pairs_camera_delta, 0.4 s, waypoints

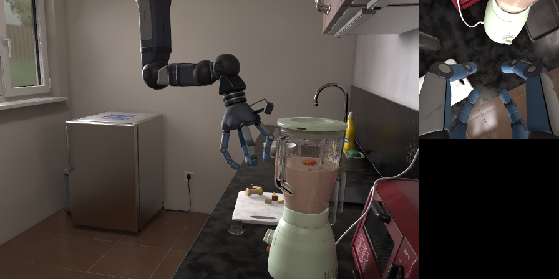R 107 54 967, 25 97 -3, -97 25 -4, 62, tips 0 -39 147, 39 0 146, 0 39 147, -39 0 147. Base. Camera 1271, 1 -98 -20

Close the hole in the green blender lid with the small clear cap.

position x=-33 y=+140 z=+80 rotation rx=+0.4 ry=-4.6 rz=+0.5 grip=+1 thumb thumb_x=+0 thumb_y=+0 thumb_z=+0 index index_x=+0 index_y=+0 index_z=+0 middle middle_x=+0 middle_y=+1 middle_z=+0 ring ring_x=+0 ring_y=+0 ring_z=+0
